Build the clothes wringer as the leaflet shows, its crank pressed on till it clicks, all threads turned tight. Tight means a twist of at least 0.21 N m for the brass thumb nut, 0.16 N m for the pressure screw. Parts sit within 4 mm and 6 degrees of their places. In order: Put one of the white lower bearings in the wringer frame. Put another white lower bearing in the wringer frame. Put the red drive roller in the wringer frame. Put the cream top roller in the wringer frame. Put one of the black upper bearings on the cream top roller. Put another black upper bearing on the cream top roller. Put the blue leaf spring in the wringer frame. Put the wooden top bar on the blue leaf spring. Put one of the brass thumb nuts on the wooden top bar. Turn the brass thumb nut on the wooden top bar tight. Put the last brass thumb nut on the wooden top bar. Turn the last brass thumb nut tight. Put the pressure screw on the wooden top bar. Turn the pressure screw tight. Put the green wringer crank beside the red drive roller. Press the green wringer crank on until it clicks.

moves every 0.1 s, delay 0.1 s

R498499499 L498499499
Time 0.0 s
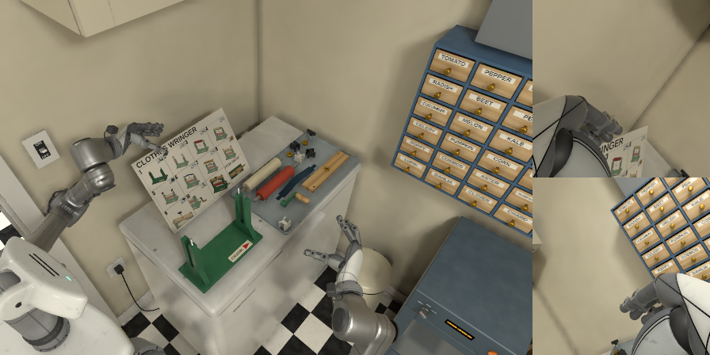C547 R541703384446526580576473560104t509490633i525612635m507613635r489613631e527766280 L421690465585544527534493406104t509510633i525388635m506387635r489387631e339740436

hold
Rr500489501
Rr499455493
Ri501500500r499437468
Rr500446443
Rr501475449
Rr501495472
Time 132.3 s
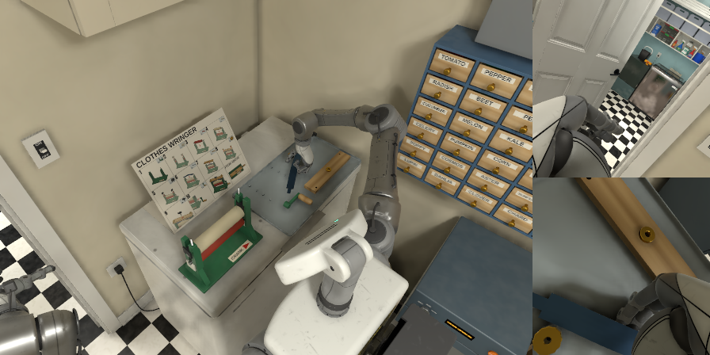C547 R531775523445581521572559464035t515526634i525577636m507578636r489544571e595679470 L364690352501544590600493502104t509510633i525388635m506387635r489387631e406747273

Ri501501500
Rm500499500
Rt500498500i501504500m500501500
R502500499t499496500i501506500m500503499
R505499498i501507500
R509498497m501503500
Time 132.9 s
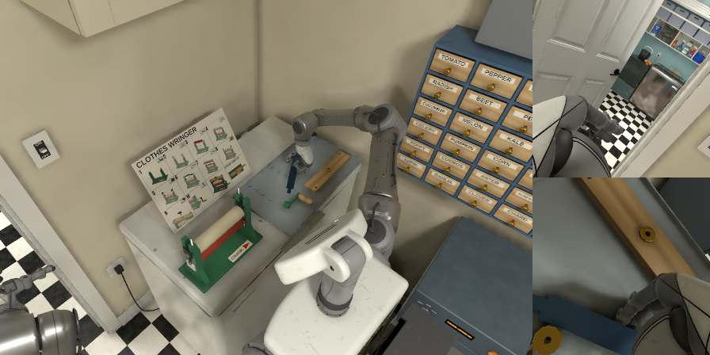C547 R531775523444580521572559464038t514524634i526578635m507578635r489544571e596679469 L364690352501544590600493502104t509510633i525388635m506387635r489387631e406747273

R512498496i501506501
R513495497500501500500m500500501
R511491497m500499500
R506484497499499499500i500499500
R503477498499498497500i499496499
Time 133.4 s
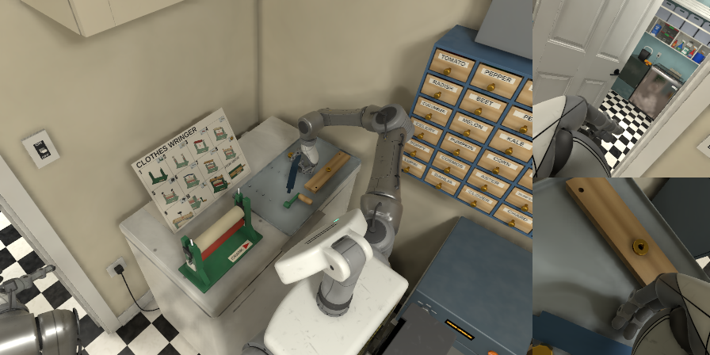C547 R537772522445581521572559464043t514523634i527584636m507580636r489544571e601677467 L364689353501544590600493502104t509510633i525388635m506387635r489387631e406747273

R498478499497497490500i499495500
R494482499495495483500i499497500e461490509
R490485499494493478500e448492511
R488485500494492475500e442500511
R488486499494492475500e444507509
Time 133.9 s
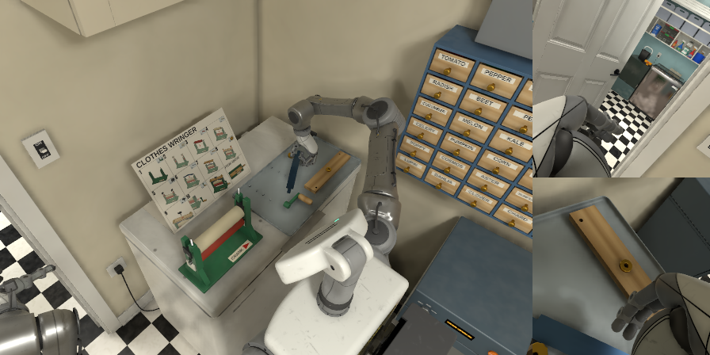C547 R536762521467594510588535468041t514522634i525579636m507579635r489544571e583673470 L364690353501544590600493503104t509510633i525388635m506387635r489387631e406747273

R489487499494492477500
R492491498495494482500
R494494498497497487500
R498496499499498493500
R500498499
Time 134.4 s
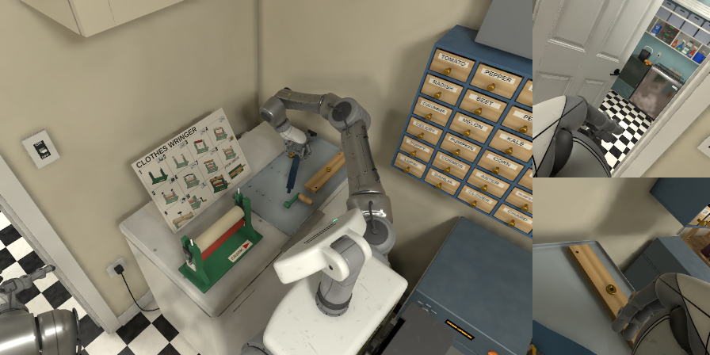C547 R532758521499600500597501476041t514522634i525579636m507579635r489544571e565675472 L364690352501544590600493503104t509510633i525388635m506387635r489387631e406747273

hold
hold
R501511499
R502522499
R503528499
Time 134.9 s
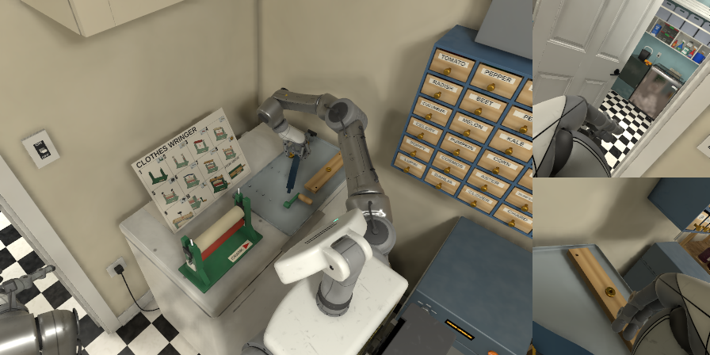C547 R532761521500600500597500477041t514522634i525579636m507579635r489544571e564678472 L364690352501544590600493503104t509510633i525388635m506387635r489387631e406747273

R503528498
R503525498501499500500
R502519499
R501515498500500500500
R501511499
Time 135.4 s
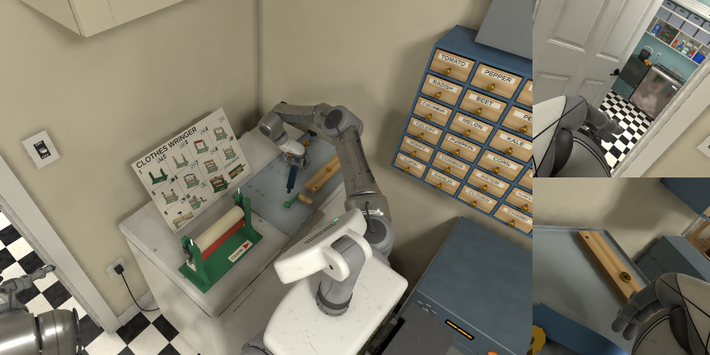C547 R533774520500600500597500477041t514522634i525579636m507579635r489544571e562685473 L364689352501544590600493502104t509510633i525388635m506387635r489387631e406747273

R501506499
hold
R501499499
hold
Ri500497500m500498500
Rt501504501i500494500m500495500
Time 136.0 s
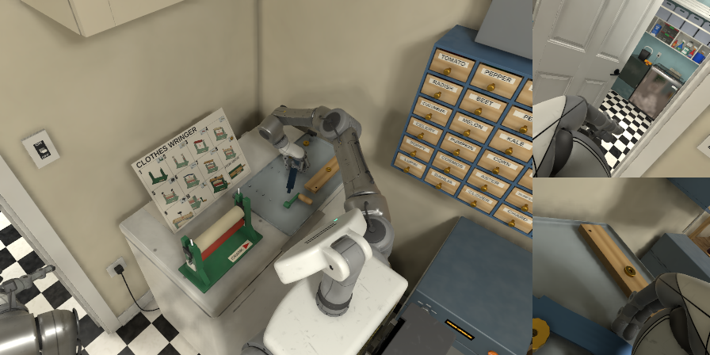C547 R533777520500600500597500477041t514522634i525579636m507579635r489544571e562686474 L364690352501544590600493502104t509510633i525388635m506387635r489387631e406747273

Ri500494500m500495500
Rt501504500i500494500m500495500
Rt501506500i500494500m500495500
Rt501506500i500494500m500495500
Rt500500499i500493500m500495500
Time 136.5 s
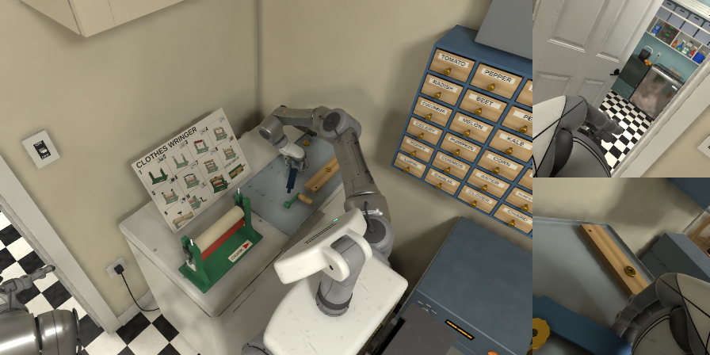C547 R533777520500600500597500477027t515528635i525570636m507571635r489544571e562686474 L364690352501544590600493502104t509510633i525388635m506387635r489387631e406747273

Rt500499499i500499499m500494499
Rt501508498i500495498m499497499
Rt502518497i499495498m499497498r500500497
Rt503523495i499492498m499495498
Rt501517495i499492497m500494497r500500497
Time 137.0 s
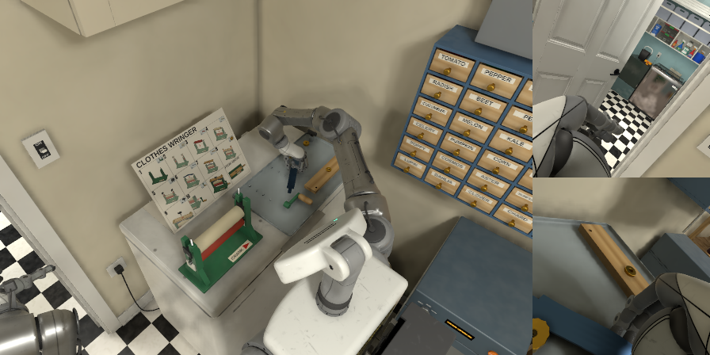C547 R533777520500600500597500477016t516534633i526566635m506566634r489544570e562686474 L364690352501544590600493502104t509510633i525388635m506387635r489387631e406747273

Rt500509497i499490497m500495498r500500497
Rt498504499m500496499r500500497
Rt498502500m500498500r500500497
Rt498504499i499498500m500498500r500501497
Rt498506498i500498500m500498499r500501497
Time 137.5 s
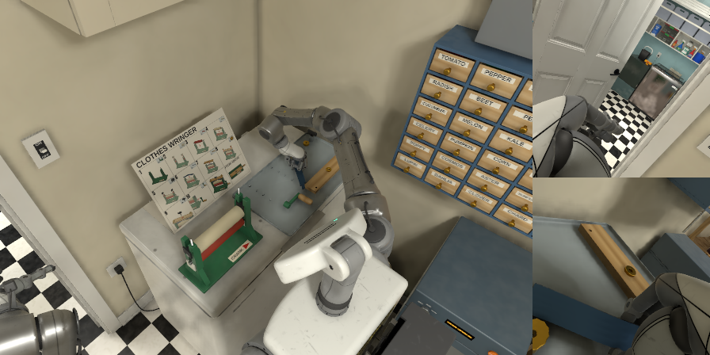C547 R533777520500600500597500477000t518543631i525557632m506560632r489544565e562686474 L364690352501544590600493502104t509510633i525388635m506387635r489387631e406747273

R501498499t498506498m500498500r500501497
Rt497506499i500497500m500498500r500501497
Rt497506498m500497499
Rt497506498i499496499m500497499r500501499
Rt496507498i499495499m500496499r500501499
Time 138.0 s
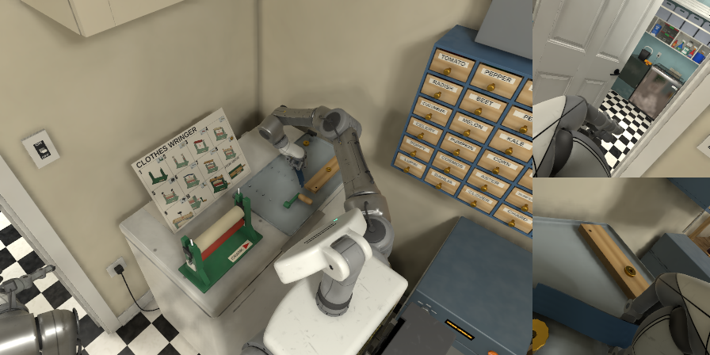C547 R533777520500600500597500477000t518545632i525557634m507558632r489546561e562686474 L364690352501544590600493502104t509510633i525388635m506387635r489387631e406747273

Rt500509497i499496499
R501497499501501502500t500509497
R500495500502504505500t500510497i499495499m500497499
R500493500503505508500t500509497
R500493500504506509500t500509497i499495498m499496498
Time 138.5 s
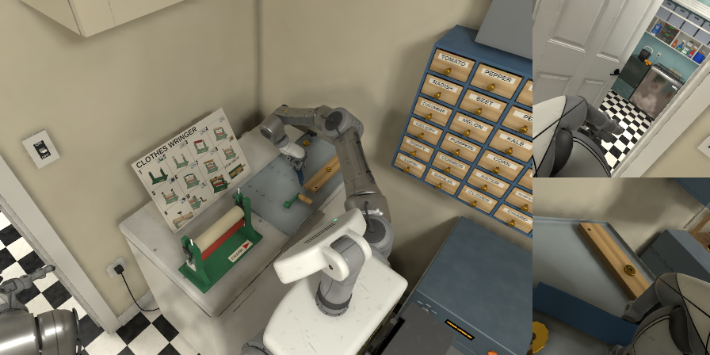C547 R533776521495600502596505474000t518547632i525556635m507556633r489546560e566684474 L364690352501544590600493502104t509510633i525388635m506387635r489387631e406747273

R500492500504506509500t500509496i499494498
R500492500503506509500t500509496
R500493500503506509500t500509496
R500494500503506509500t500509497
R500496500503506509500t500509497m500496499
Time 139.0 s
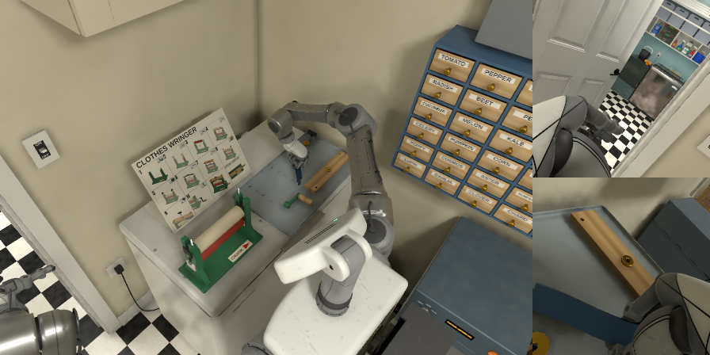C547 R532773522479597510590523464000t518547632i525556635m506556632r489546560e576681473 L364690352501544590600493502104t509510633i525388635m506387635r489387631e406747273

R500497500503505508500t500509497
R500498499503504507500t500509497
R500499499502504506500t500510496m500496498
R500500499502504506500t500510496
R500501500503504506500t500510496m500495498
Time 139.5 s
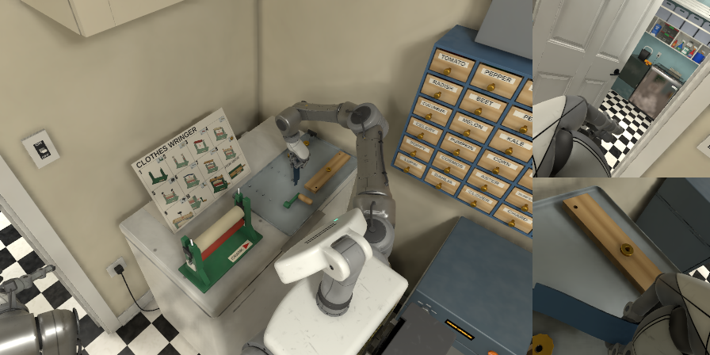C547 R531772522467593517582537458000t518548632i525556635m506555633r489546560e584680472 L364690352501544590600493502104t509510633i525388635m506387635r489387631e406747273

R500501500503505507500t500510496
R500500500502505507500t500510496
R500500499502504506500t500510496i499493498
R500500499502504506500t500510496m500495497
R500500499503504507500t500510496
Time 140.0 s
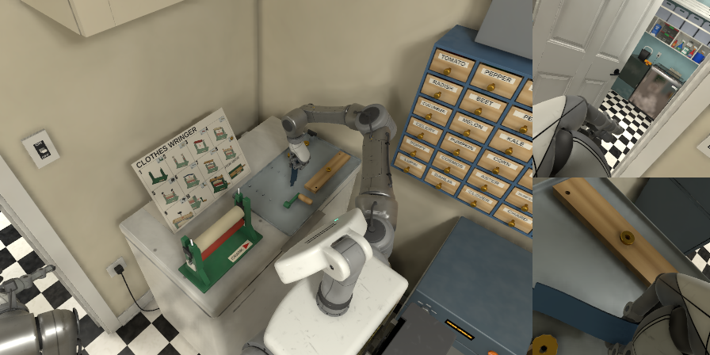C547 R530773523458587525573549453000t518548632i526556635m507554633r489546560e590681471 L364689353501544590600493502104t509510633i525388635m506387635r489387631e406747273

R500500499503504507500t500510496m499495497
R500500499502504506500t500511496i498495498m499497499
R500501499502504505500t500511496
R500500500502503504500t500511496
Rt500510496i498494498m500496498
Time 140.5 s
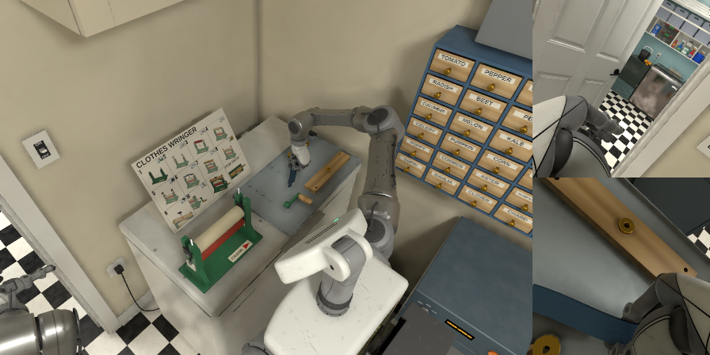C547 R529774523451581532564559450000t518548632i526556636m506555633r489546560e595681470 L364689353501544590600493502104t509510633i525388635m506387635r489387631e406747273

Rt500510496
Rt500510496
Rt500510496i498493497
Rt500510496
Rt500510496
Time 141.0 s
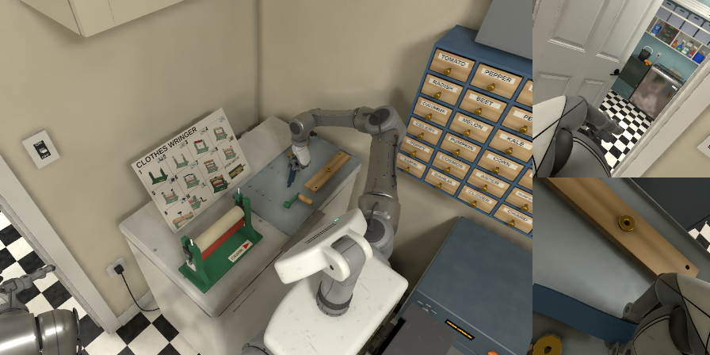C547 R529774524450580533563560450000t518548632i526556636m507555633r489546560e595681470 L364690353501544590600493502104t509510633i525388635m506387635r489387631e406747273

R500499498t500510496
R500500498t500510496
Rt500510496
Rt500510496
R501498499t500510496
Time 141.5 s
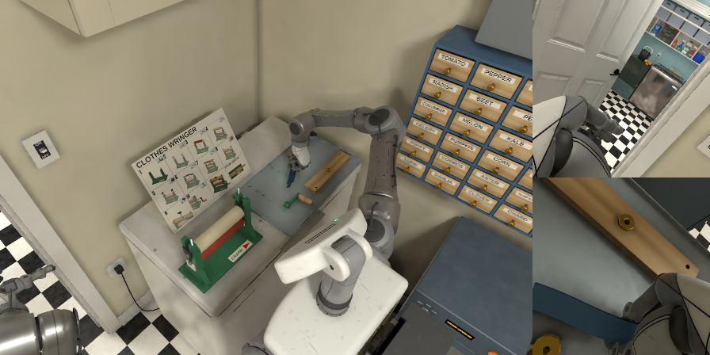C547 R529775523450580533563560450000t518548632i526556635m507555633r489546560e595681470 L364690353501544590600493502104t509510633i525388635m506387635r489387631e406747273

Rt500508497i499495498
Rt500503499i500498499m500499499
Rt500499500i500501500m500501500
hold
Rt500499500i499500500m500501500
Rt500499500i499500500m500501500
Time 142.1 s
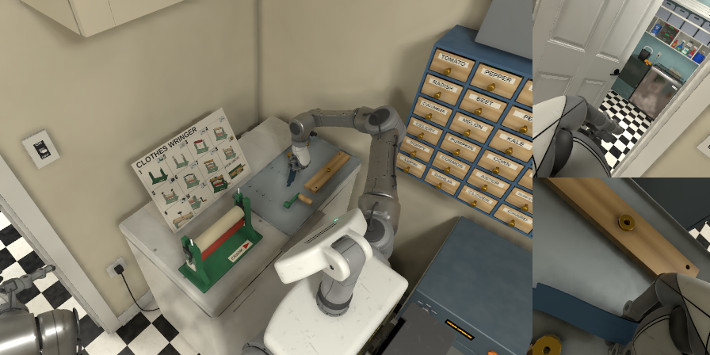C547 R529775523450580533563560450000t518547632i527559636m507556634r489546560e595681470 L364690353501544590600493502104t509510633i525388635m506387635r489387631e406747273

Rt500497500i499502499m500503500
Rt499492501i500509500m500509501r500499503
Rt498487501i501515499m500515501r500499505
Rt497484501i500517498m500515501r500499506
Rt497485501i499516497m500515500r500499506
